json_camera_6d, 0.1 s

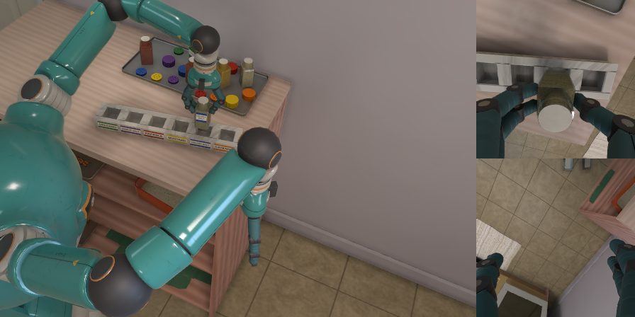R 16 136 937, -8 65 76, -20 -76 62, 126, tips 0 -75 146, 12 74 147, -12 74 147. L -102 -148 1351, -9 65 76, 98 18 -4, 38, tips 0 27 145, 12 -27 146, -12 -27 146. Base. Camera 1947, 8 -65 -76
{"right": {"position": [0.016, 0.136, 0.937], "rotation": [-0.977, 0.098, -0.188, -0.196, -0.756, 0.624], "gripper": 0.126, "thumb": [0.000, -0.075, 0.146], "index": [0.012, 0.074, 0.147], "middle": [-0.012, 0.074, 0.147]}, "left": {"position": [-0.102, -0.148, 1.351], "rotation": [0.163, -0.740, 0.653, 0.983, 0.180, -0.041], "gripper": 0.038, "thumb": [0.000, 0.027, 0.145], "index": [0.012, -0.027, 0.146], "middle": [-0.012, -0.027, 0.146]}, "base": [0.000, 0.000, 0.000]}

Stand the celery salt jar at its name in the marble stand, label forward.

{"right": {"position": [0.015, 0.136, 0.938], "rotation": [-0.977, 0.098, -0.188, -0.196, -0.757, 0.624], "gripper": 0.126, "thumb": [0.000, -0.075, 0.146], "index": [0.012, 0.074, 0.147], "middle": [-0.012, 0.074, 0.147]}, "left": {"position": [-0.101, -0.141, 1.352], "rotation": [0.183, -0.735, 0.653, 0.980, 0.193, -0.059], "gripper": 0.023, "thumb": [0.000, 0.007, 0.138], "index": [0.012, -0.011, 0.142], "middle": [-0.012, -0.011, 0.142]}, "base": [0.000, 0.000, 0.000]}
